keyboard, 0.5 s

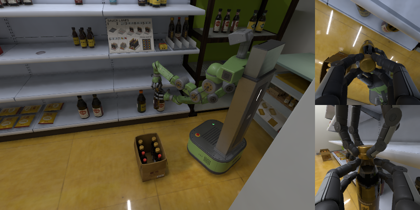R 20 958 1467, -89 1 46, 46 0 89, 25, tips 19 -20 145, 18 21 145, -18 34 146, -18 -32 146. L 16 909 1468, 1 100 -1, 79 0 61, 15, tips 19 15 145, 18 -16 145, -18 -15 145, -18 17 145. Base. Camera 1489, 2 60 80, 100 -3 0

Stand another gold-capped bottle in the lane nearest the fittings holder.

R> f32 x15 L> f33 x15 index 1 0 0
